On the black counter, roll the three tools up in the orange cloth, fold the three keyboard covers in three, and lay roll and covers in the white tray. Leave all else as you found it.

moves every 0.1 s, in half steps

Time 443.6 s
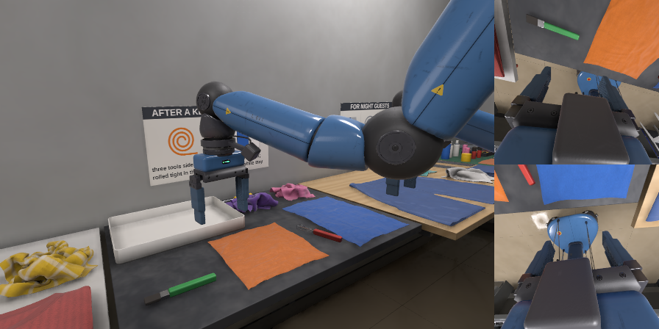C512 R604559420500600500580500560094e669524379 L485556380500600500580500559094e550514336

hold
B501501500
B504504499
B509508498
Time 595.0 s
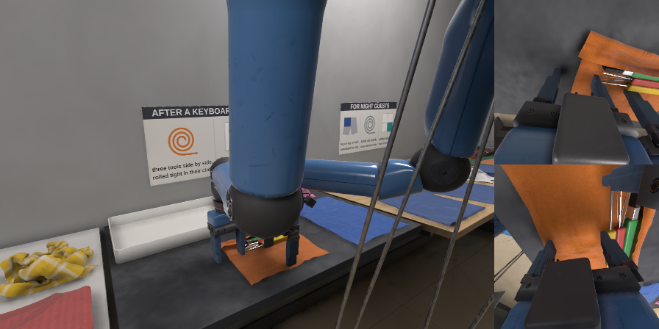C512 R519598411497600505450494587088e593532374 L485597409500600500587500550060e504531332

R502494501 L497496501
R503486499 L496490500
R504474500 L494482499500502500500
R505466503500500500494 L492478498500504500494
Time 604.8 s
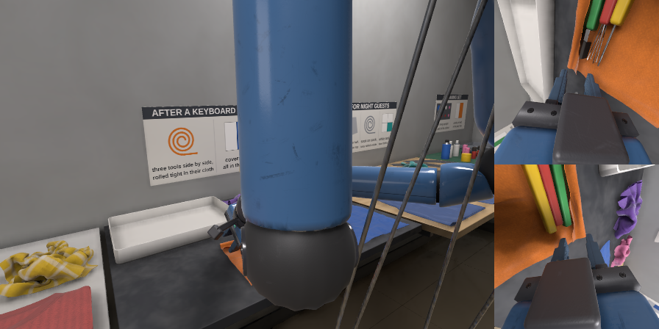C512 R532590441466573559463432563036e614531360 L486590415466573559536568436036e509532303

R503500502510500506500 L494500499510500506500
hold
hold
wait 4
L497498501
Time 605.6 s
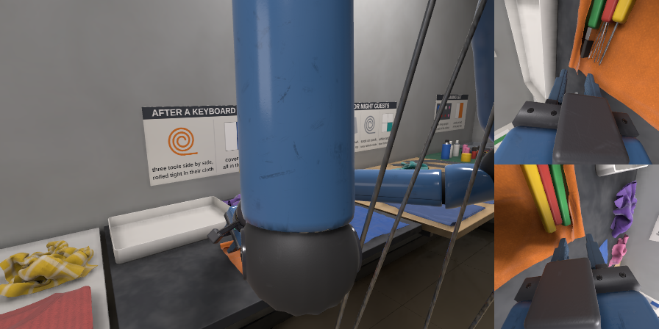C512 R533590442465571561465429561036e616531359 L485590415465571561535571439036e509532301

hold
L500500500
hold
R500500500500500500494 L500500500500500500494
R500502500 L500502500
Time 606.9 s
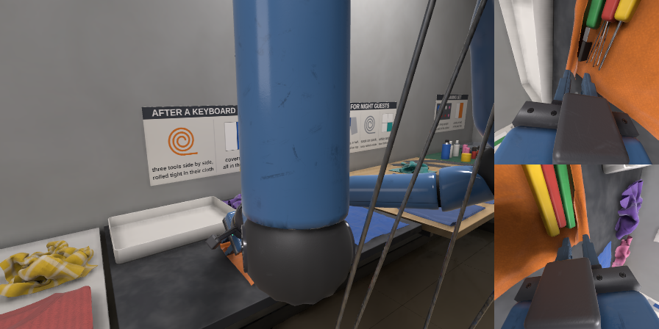C512 R532595443465571561465429561024e614532360 L483594418465571561535571439024e509532304

R494504515 L492502514
R491500516 L492500514
R491500516 L492500514
R492502514 L493500512
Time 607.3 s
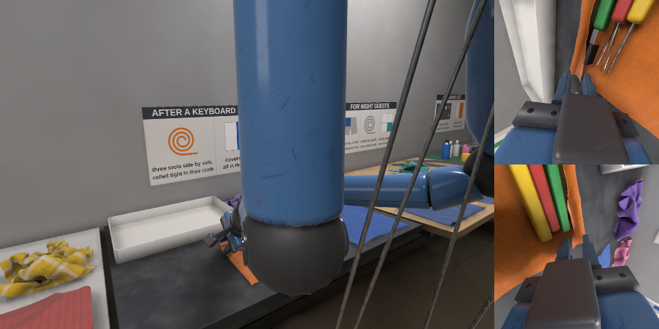C512 R530595447465571561465429561024e611532362 L482595421465571561535571439024e509533307

R493500512 L494500510
R495500509 L496500507
R496500507 L497500505
hold
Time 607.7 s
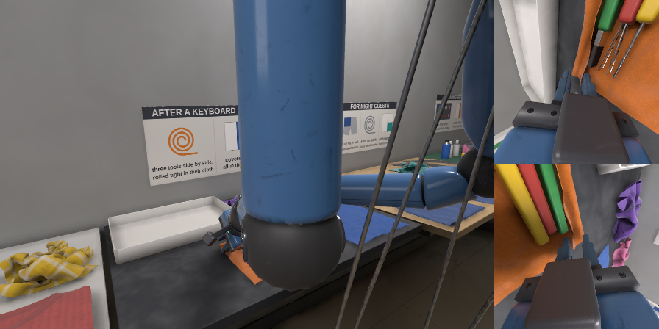C512 R529595448465571561465429561024e609532363 L481595422465571561535571439024e509533309

hold
hold
R498500503 L501498498
R496498507
R494498506 L501498498
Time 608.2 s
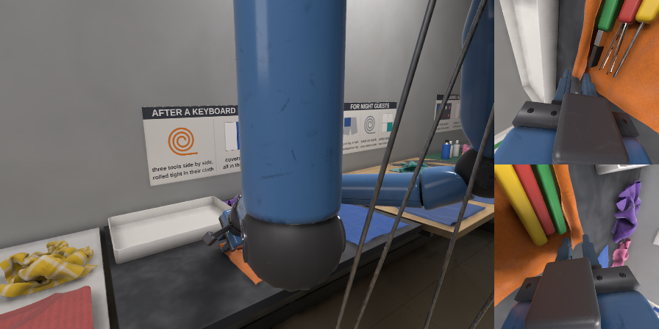C512 R529595449465571561465429561024e608532364 L481595422465571561535571439024e509533309

R494498506 L501498498
L501498498
hold
hold
R500498500500500500494 L500500500500500500494
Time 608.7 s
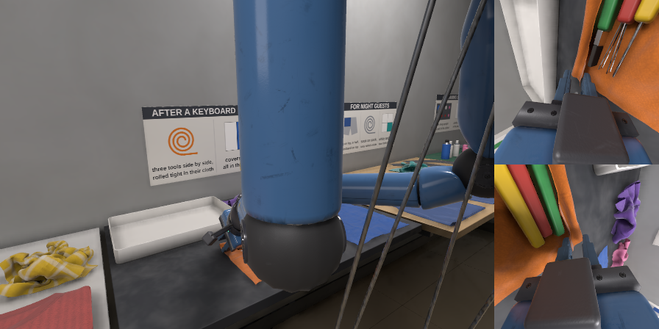C512 R528595450465571561465429561024e608533364 L481594422465571561535571439024e509533309

R500500500
L500500500
R501500498500500500496
hold
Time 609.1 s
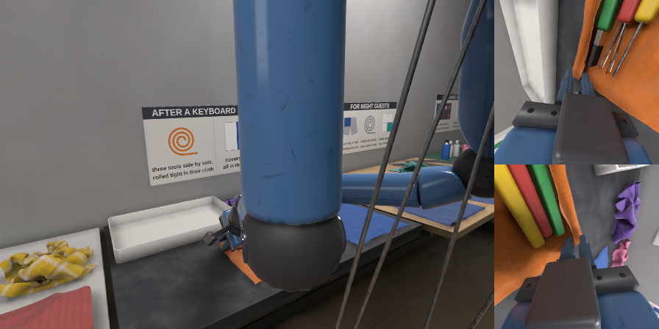C512 R528595450465571561465429561014e608533364 L481595422465571561535571439018e509533309

L501500498500500500496
hold
hold
R500500500500500500495 L500500500500500500495
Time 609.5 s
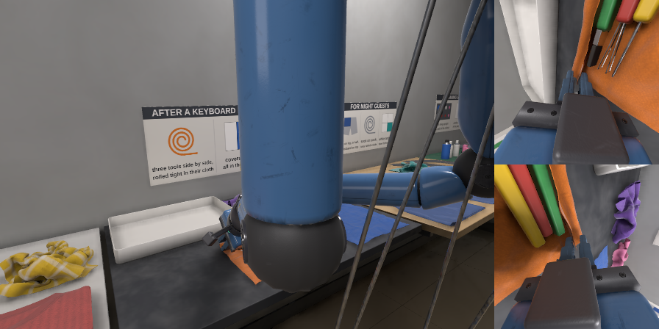C512 R528595450465571561465429561008e608532364 L481595422465571561535571439008e509533309

R501502498 L501500498
R501502498500500500497 L501500498500500500497
R501502498 L501502498
R501502498500500500497 L501502498500500500497
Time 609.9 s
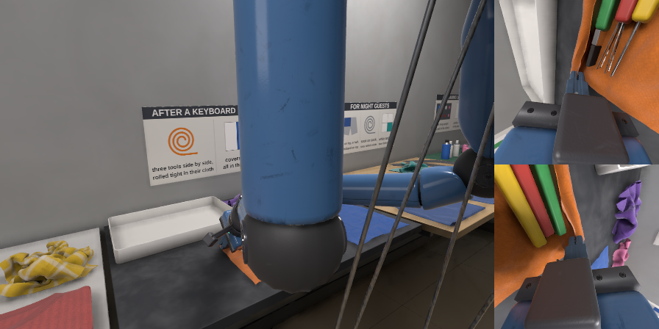C512 R528595449465571561465429561002e608532364 L481595421465571561535571439002e509533308

R501502498 L502502497
R501502498
R501502498500500500504 L501502498500500500504
R501500498 L501502498
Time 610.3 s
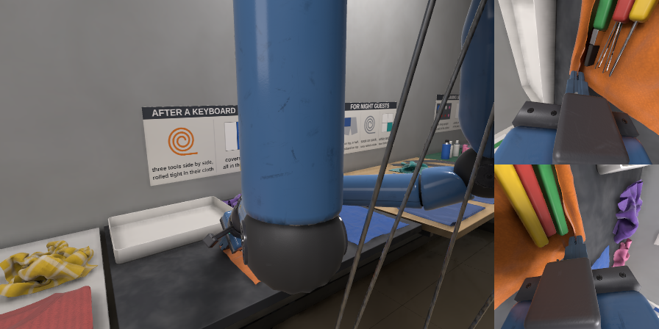C512 R529596449465571561465429561002e608532364 L482595421465571561535571439002e509533308

R501500498
hold
hold
hold
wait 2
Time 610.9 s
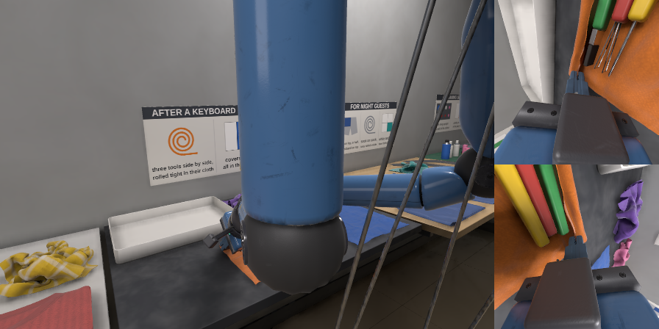C512 R529596449465571561465429561002e608532364 L482595421465571561535571439002e509533308

R498492503505500503500 L498494503505500503500
R496484507510500506500 L496486507510500506500
R497478510516500509500 L492480509516500509500
R496474514519500511500 L490476513519500511500
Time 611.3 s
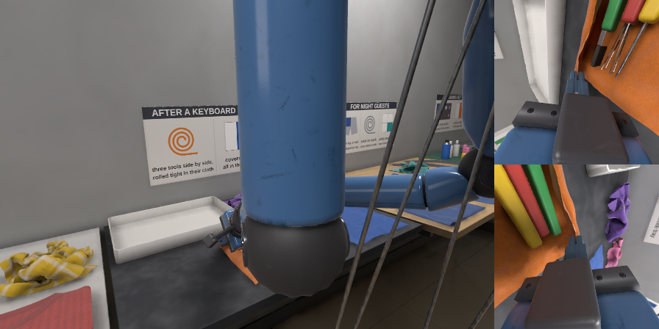C512 R528592451461563567469422555002e610532363 L480592422461563567531578445002e509532307

R495476513522500513500 L489478515522500513500
R495482513524500514500 L490482513526500515500
R495484513526500515500 L493484512526500515500
R493484512526500515500 L493484512526500515500
